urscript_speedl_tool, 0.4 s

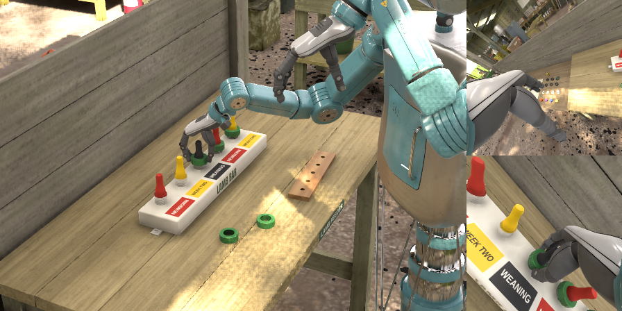R -119 1010 1819, 0 100 -1, -95 1 30, 39, tips 14 19 124, 24 74 125, 6 73 125. L 126 557 1248, 0 100 0, 97 0 24, 96, tips 15 12 123, 21 -106 124, 4 -106 125. Base. Camera 1087, -1 48 87, 100 2 0

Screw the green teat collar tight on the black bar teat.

speedl(in_tool([-0.002, 0.001, 0.002, 0.00, 0.01, 2.07]), a=5) # right
rq_move(189) # right
set_thumb([0.001, 0.005, -0.003]) # right
set_index([0.000, 0.000, 0.000]) # right
set_middle([0.000, 0.000, 0.000]) # right
speedl(in_tool([0.000, 0.000, 0.000, 0.00, 0.00, 0.00]), a=5) # left
rq_move(0) # left
set_thumb([0.000, 0.000, 0.000]) # left
set_index([0.000, 0.000, 0.000]) # left
set_middle([0.000, 0.000, 0.000]) # left
set_base([0.000, 0.000, 0.000])
